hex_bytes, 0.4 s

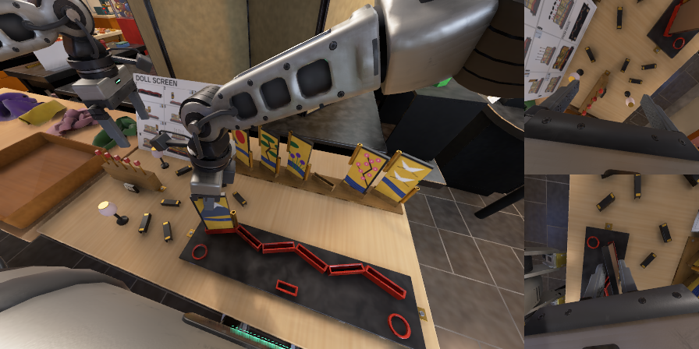R -117 327 221, -22 98 -1, -7 0 100, 24. L -317 243 376, 0 100 0, 7 0 -100, 110. Base. Head 16 48. Camera 506, 0 74 67, 100 0 0

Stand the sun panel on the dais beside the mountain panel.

8297EB5137F57E7839C75800800800800800800000800800800800800
